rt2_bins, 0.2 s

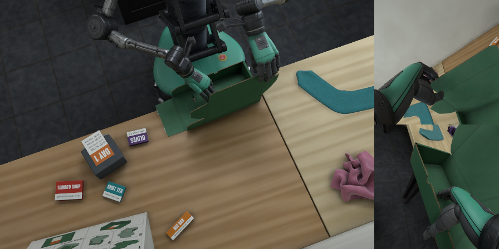R 474 -134 822, -5 -6 -100, 73 68 -8, 96, tips 16 -13 123, 21 104 125, 4 107 126, -13 107 122, -28 104 102. L 609 23 1071, 28 -2 -96, -96 -5 -28, 29, tips 15 -24 124, 21 -66 126, 4 -68 125, -12 -67 122, -28 -69 109. Base. Camera 1093 -338 2180, -34 7 -94, 34 94 -5

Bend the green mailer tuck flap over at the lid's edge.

0 128 128 128 128 128 128 0 128 128 128 128 128 128 128 128 128 128 128 128 128 128 128 128 128 128 128 128 128 199 128 126 128 128 131 128 128 130 128 128 131 128 128 131 128 128 128 128
